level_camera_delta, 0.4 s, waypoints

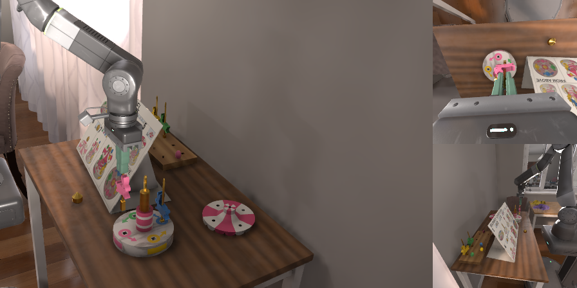R -176 551 924, 0 100 1, -59 -1 81, 5. Base. Camera 1570, 5 45 89, 99 -10 0

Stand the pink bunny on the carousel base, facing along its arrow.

R512540475499501499495 B500500500
